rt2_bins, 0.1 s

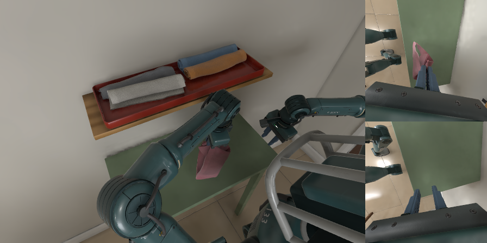R 368 -210 151, 18 5 -98, 98 1 18, 30. L 388 61 278, 23 -4 -97, 94 -24 23, 4. Base. Camera 53 316 836, 60 -29 -75, -44 -90 -1

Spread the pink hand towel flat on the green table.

0 128 128 128 128 128 128 185 128 127 127 128 128 128 244 128 128 128
